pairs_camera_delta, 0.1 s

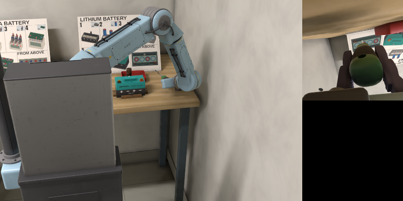R 99 -88 1718, -34 -1 94, -93 18 -33, 31. Camera 835, 1 -86 -50

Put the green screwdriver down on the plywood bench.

position x=+0 y=+22 z=+12 rotation rx=+0.0 ry=+0.1 rz=-0.1 grip=-13
